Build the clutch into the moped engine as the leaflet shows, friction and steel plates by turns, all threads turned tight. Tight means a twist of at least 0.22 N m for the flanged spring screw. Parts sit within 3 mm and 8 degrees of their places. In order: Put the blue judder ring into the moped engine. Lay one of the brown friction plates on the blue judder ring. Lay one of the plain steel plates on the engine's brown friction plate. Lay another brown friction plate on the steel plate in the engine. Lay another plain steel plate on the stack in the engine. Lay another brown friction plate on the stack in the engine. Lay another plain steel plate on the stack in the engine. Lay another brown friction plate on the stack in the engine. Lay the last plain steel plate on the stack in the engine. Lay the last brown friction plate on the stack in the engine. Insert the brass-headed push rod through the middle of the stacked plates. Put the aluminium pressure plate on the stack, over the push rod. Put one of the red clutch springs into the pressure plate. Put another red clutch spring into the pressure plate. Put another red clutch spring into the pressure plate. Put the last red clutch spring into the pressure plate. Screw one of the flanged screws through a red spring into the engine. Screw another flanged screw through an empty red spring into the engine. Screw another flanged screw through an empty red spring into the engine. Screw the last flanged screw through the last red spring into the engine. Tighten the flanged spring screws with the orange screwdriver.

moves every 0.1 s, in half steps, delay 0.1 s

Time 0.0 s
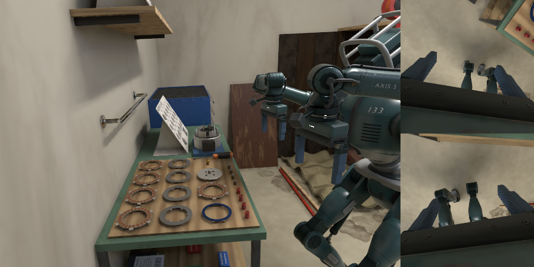C518 R573586499500600499468501595110e580544573 L571573392499600500468500595110e644530382

hold
R500494500 L500496500
R500482500e500482500 L500482500e500482500
R500466500e500464500 L500464500e500464500
R500452500e500454500 L500450500e500454500
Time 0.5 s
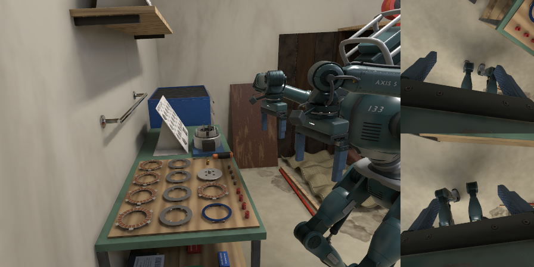C518 R573582499500600499468501595110e580540573 L571569392499600500468499595110e644527383

R500446500e502452499 L500446500e499454503
R500452500e500456500 L500454500e499456503
R500458500e500460500 L500458500e500458500
R500462500e500460500 L500460500e500458500
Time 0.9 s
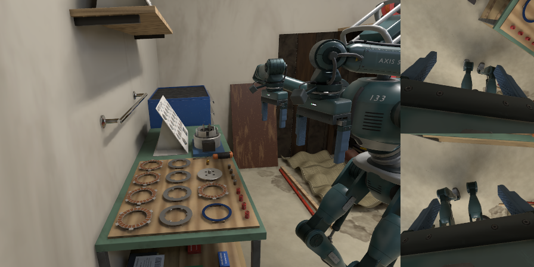C518 R573573499500600499468501595110e580533573 L571560392499600500468500595110e644519383

R500464500e500460500 L500462500e500460500
R500472500e498464501 L500472500e501464497
hold
hold
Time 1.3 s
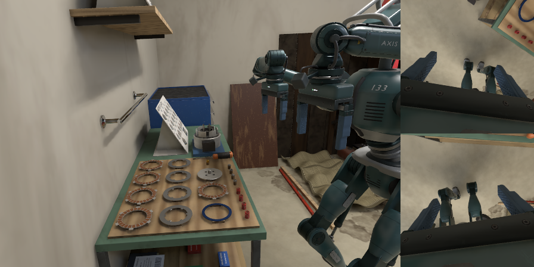C518 R573566499499600499468501595110e580524573 L571552392499600500468499595110e644510383

hold
hold
hold
hold
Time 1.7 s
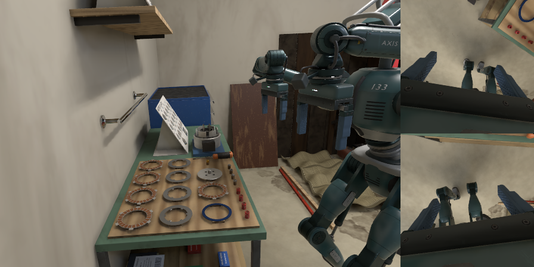C518 R573566499500600499468501595110e580524573 L571553392499600500468500595110e644510383

B502500495
B504500488
B507499479
B510499471
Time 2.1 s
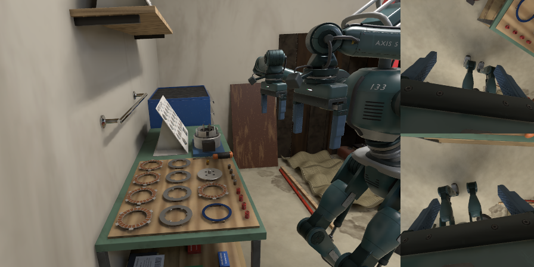C518 R572566502499600499471500596110e581524576 L566553395499600500471499596110e639510383

B512499462
B515498455
B517498448
B519498442
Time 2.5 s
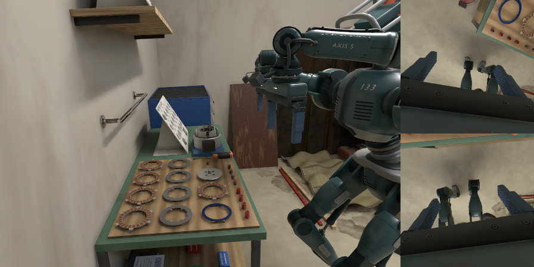C518 R568566512499600499482501598110e584524584 L551553406499600500481499598110e625510386

B521497436
B523497431
B524496426
B525496422
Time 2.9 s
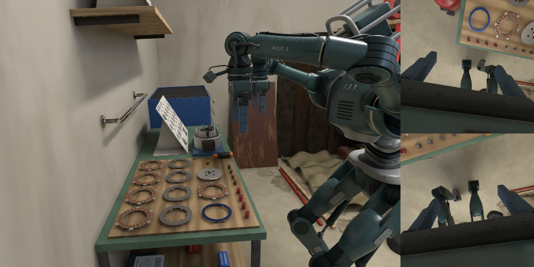C518 R564566532499600499501501600110e594524598 L527553431500600500501500600110e597510396

B526496419
B527496417
B528496417
B528496416
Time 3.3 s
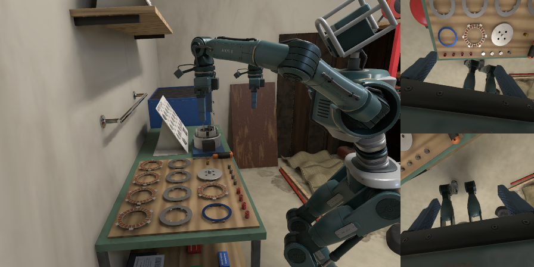C518 R565566556499600500525501597110e609524613 L505553468500600501525500597110e565510417

B528496416
B527496417
B526496420
B525496423
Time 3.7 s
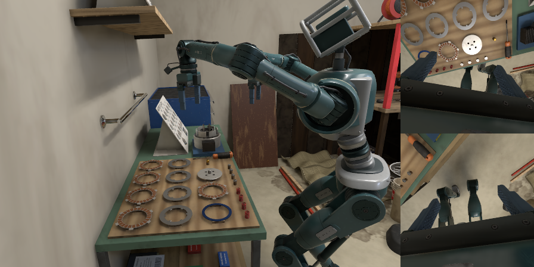C518 R572566581499600500549501587110e629524625 L492553510500600501548500588110e537510446

B524497427
B522497431
B521497437
B519498443
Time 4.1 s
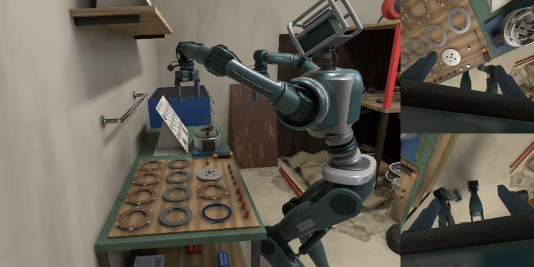C518 R583566599499600500566501575110e648524631 L489553547500600501565500576110e520510476

B517498449
B514498456
B511499464
B509500472
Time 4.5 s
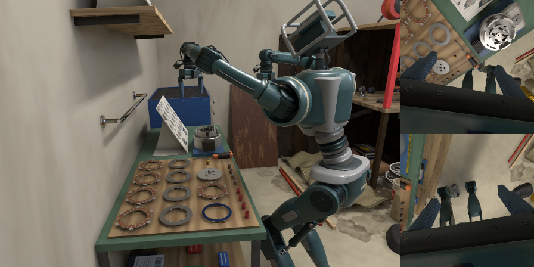C518 R593566612499600500577501564110e665524632 L493553575500600500576500564110e511510503

B507500480
B504499489
hold
hold
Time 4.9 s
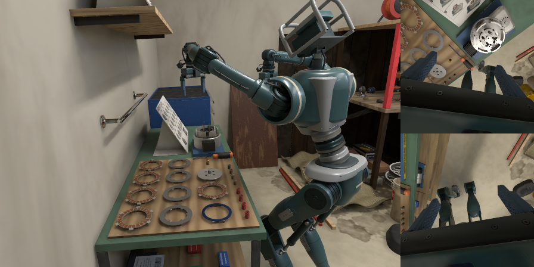C518 R596566615499600500579501561110e668524632 L494553582500600501579500561110e509510509

hold
hold
hold
hold
hold
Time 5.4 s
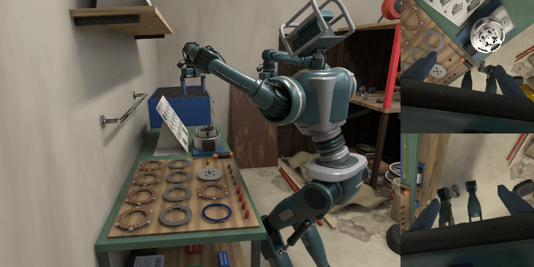C518 R596566614499600500579501561110e669524632 L494553582500600501579500561110e509510509

L502512473500494500460
L508524444500488500460
L509532415500484500460
L512540401500482500460e480516395
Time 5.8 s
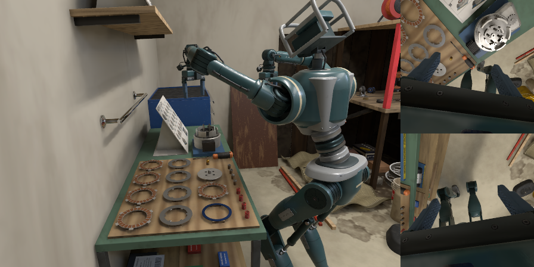C518 R596566614499600500579501561110e669524632 L495557571500600501574500567089e506512497

L513546391500478500460e485524385
L515548383499476498500
L515548380499476498500
L513548379497478499500
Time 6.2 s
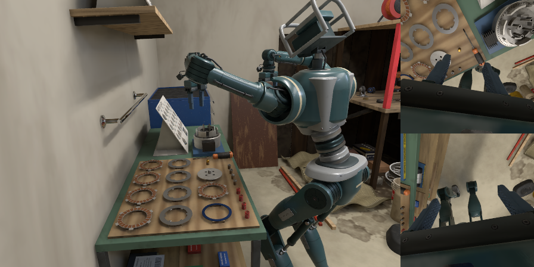C518 R596566614499600500579501561110e669524632 L498566550500600501564499577057e503517479

L514548381497478499500
L515550380499476498500
L514550381499476498500
L514548381497476499500
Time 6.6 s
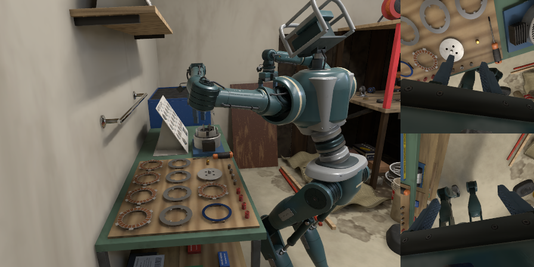C518 R596566614499600500579501561110e669524632 L501578522500600502548499588049e507541449

L514548381497476499500e561622413
L514550378497476499500e583606414
L513550377497476499500e601576416
L513548377497476499500e619544415
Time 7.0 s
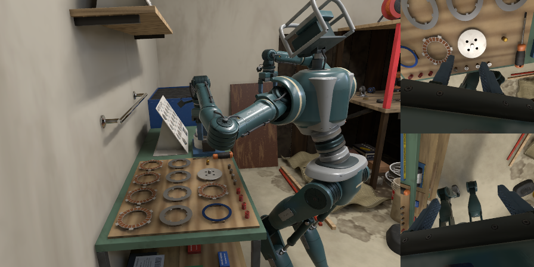C518 R596566614499600500579501561110e669524632 L504589497500600502532498595049e524564430

L513550377497476499500e633514418
L513550377497476499500e641480424
L514548378497478499500e641454439
L514546378497478499500e634442457
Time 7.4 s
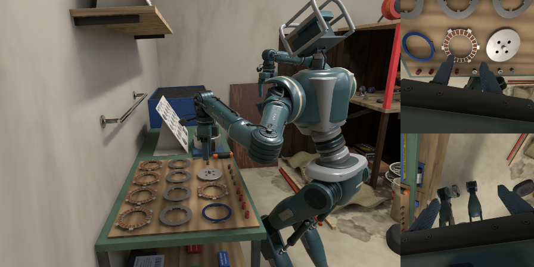C518 R596566614499600500579501561110e669524632 L507598475500600501517499598049e546565418

L513546379498476501500e619456476
L512546387498478501500e599464488
Re500504500 L511532423498486501500e561416495
L506516461498494501500e516354507
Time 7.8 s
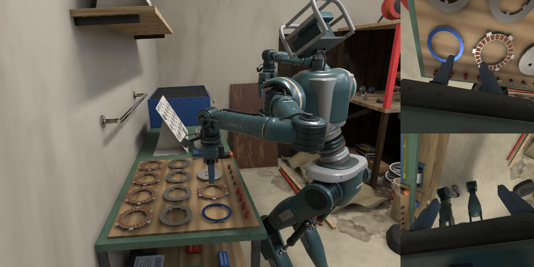C518 R596566614499600500579501561110e668524632 L510609449500600501501499600049e574550411

L505508481e484330524
L502508485500498500500e468342539
L500508481500496500500e460364550
L502508480500496500500e462400549
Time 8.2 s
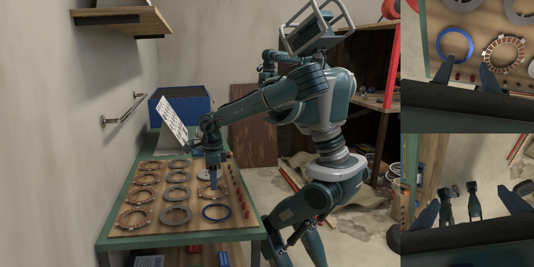C518 R596566614499600500579501561110e668524632 L511610446500600500499500600049e571523415

L503508482500496500500e469432541
L502506480e481460526
L502508480500498500500e490480514
L504512479e496494505
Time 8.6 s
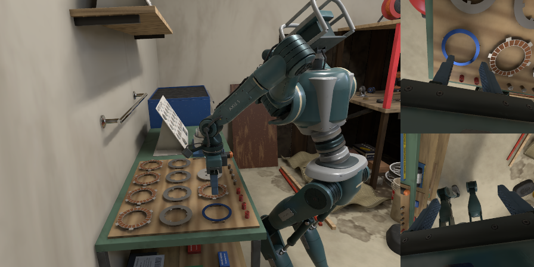C518 R596566614499600500579501561110e668524632 L511612442500600500497500600049e564507424

L503524475500498500500e495506496
L503526475e493512493
L502516485
hold
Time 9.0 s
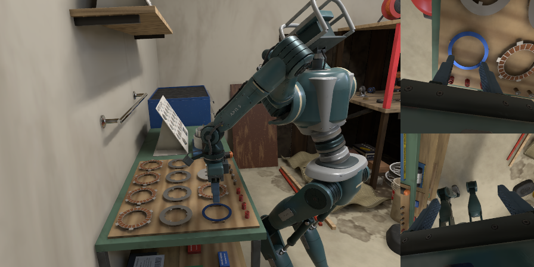C518 R596566614499600500579501561110e668524632 L511616437500600500496500600049e563508424

L501500502
hold
L501510502
L500532504
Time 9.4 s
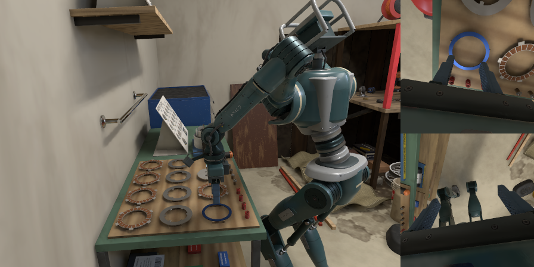C518 R596566614499600500579501561110e668524632 L512617437500600500496500600049e562508424

L501552506
L500558504
L500550504
L499536503
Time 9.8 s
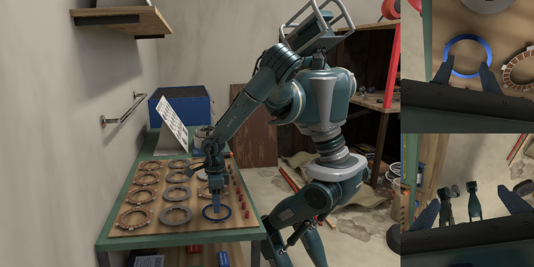C518 R596566614499600500579501561110e669524632 L512627438501600500496500600049e556512423

L500522500
L500510500
hold
hold
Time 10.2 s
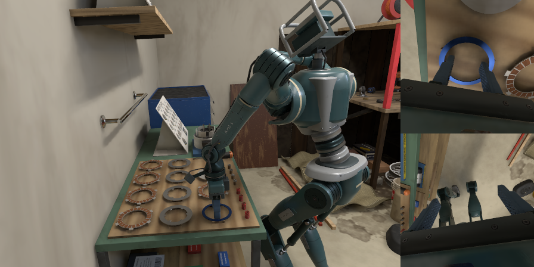C518 R596566614499600500579501561110e669524632 L512631438500600500496500600049e551514423

L500500500500500500516
hold
hold
hold
hold
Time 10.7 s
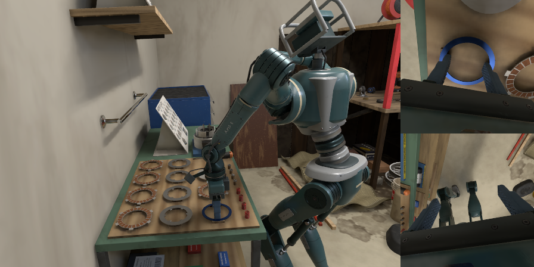C518 R596566614499600500579501561110e669524632 L512631438500600500495500600061e551514423

Le515508491
Le528522480
Le535528476
Le533532477
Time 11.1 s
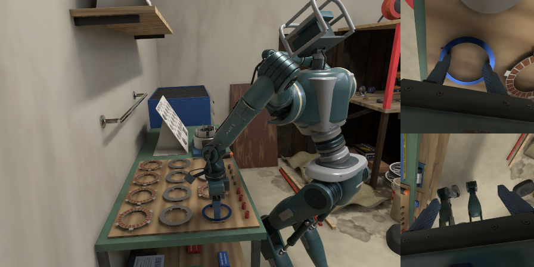C518 R596566614499600500579501561110e668524632 L512631438500600500495500600061e556518420

Le531534478
L500490500e534522483
L500474500e529504494
L500454507
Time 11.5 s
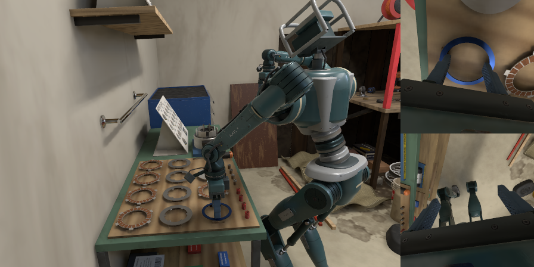C518 R596566614499600500579501561110e668524632 L512630438500600500495500600061e561523417

L498434520
L492428545
L487438581
L483452609
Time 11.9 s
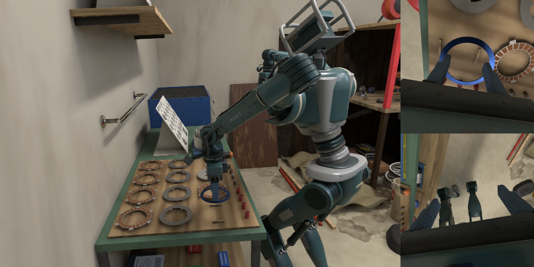C518 R596566614499600500579501561110e668524632 L510615448500600500496500600061e564517419

L481464625e434502510
L482470631e417518511
L485474636e405528517
L488474641e392540527
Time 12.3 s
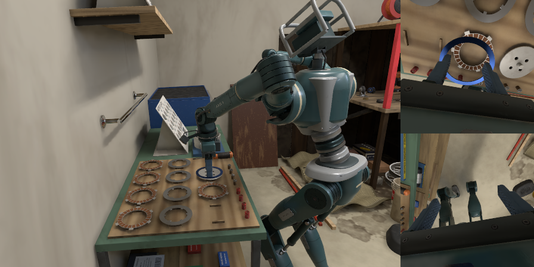C518 R596566614499600500579501561110e668524632 L507607475500600499496501600061e547520422

L495472644e384552536
L501472643e377572552
L506472640e377594567
L510472637e382614587
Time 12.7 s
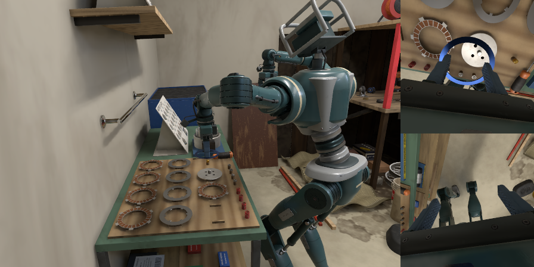C518 R596566614499600500579501561110e668524632 L507601505501600499496501600061e521535433

L514472633503500501500e395628612
L514474630e411626635
L510472630e430600654
L508474631e448556656
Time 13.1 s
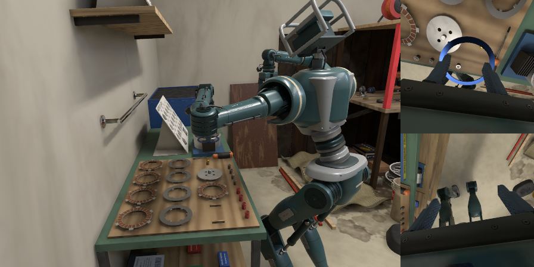C518 R596566614499600500579500561110e668524632 L509595533501600500496500600061e502560461

L505478633e464510647
L500482634e477476634
L499490635e489458627
L497496636501500502500e501464624
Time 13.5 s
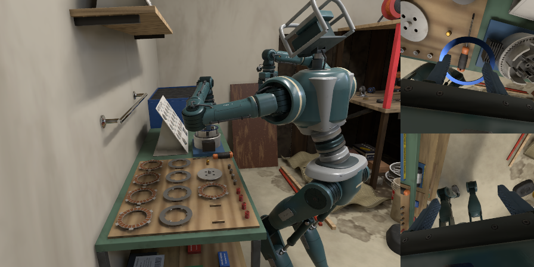C518 R596566614499600500579500561110e668524632 L509591561501600499496501600061e496558491

L495500637e515482627
L497502631e525490616
L498504619
L499506597
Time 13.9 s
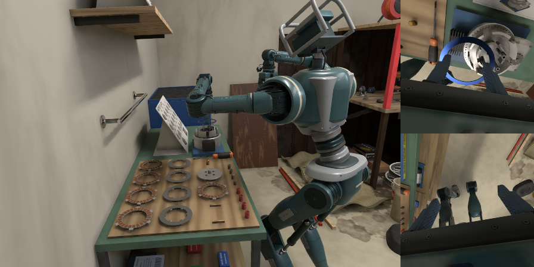C518 R596566614499600500579500561110e668524632 L509591589500600499495501600061e501554517

L498514569
L497518542
hold
hold
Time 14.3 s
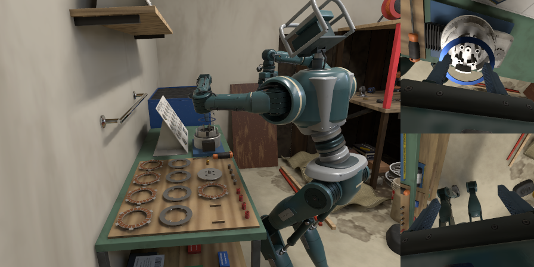C518 R596566614499600500579501561110e668524632 L509593599500600499495501600061e505554526

hold
hold
hold
L498524501
L498544501
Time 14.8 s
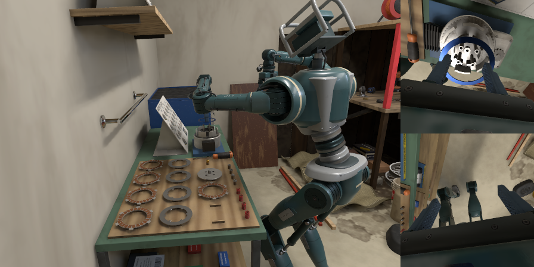C518 R596566614499600500579501561110e668524632 L509593599500600500496500600061e505555525

L497552499
L497544499
L499532498
L500522500
